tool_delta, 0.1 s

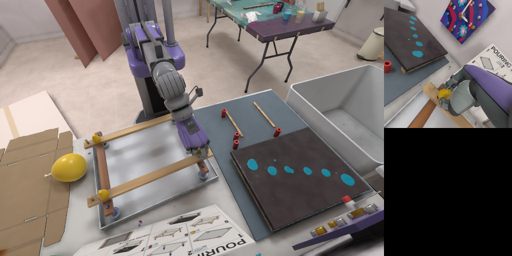R 6 506 328, 0 100 0, 56 0 -83, 20, tips 16 30 122, 24 64 123, 6 64 123, -8 28 64, -17 30 57. Base. Camera 639, -2 76 64, 100 3 0

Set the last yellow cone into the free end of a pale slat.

R500500505501502500485t502514495i498491498m500495498r500500499l500500501 B500500500
